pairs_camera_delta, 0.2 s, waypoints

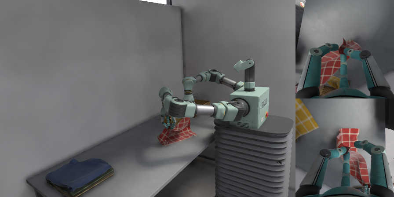R 330 109 1715, 8 97 23, -8 24 -97, 18, tips 0 -4 144, 31 18 146, -7 10 145. L 142 196 1489, 9 97 24, -90 18 -39, 12, tips 0 6 144, 23 -13 146, -7 -8 144. Base. Camera 1492, -8 -97 -24

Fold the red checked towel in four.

R: position x=-2 y=-30 z=-5 rotation rx=+0.0 ry=-0.4 rz=-0.2 grip=-15 thumb thumb_x=+0 thumb_y=+6 thumb_z=-4 index index_x=+0 index_y=+0 index_z=+0 middle middle_x=+9 middle_y=-11 middle_z=-7 | L: position x=-5 y=-32 z=-7 rotation rx=+0.2 ry=+3.1 rz=+0.7 grip=-12 thumb thumb_x=+0 thumb_y=-8 thumb_z=-4 index index_x=+0 index_y=+0 index_z=+0 middle middle_x=+9 middle_y=+9 middle_z=-6 | base forward=+0 left=+0 turn_left=+0.0
